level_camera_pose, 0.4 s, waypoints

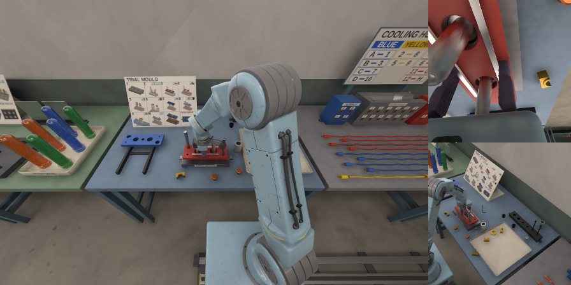R -51 544 430, 0 100 0, 0 0 -100, 58. Base. Head 0 47. Camera 617, 0 73 68, 100 0 0
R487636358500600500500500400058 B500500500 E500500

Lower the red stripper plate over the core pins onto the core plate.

R487639358500600501500501400048 E499500
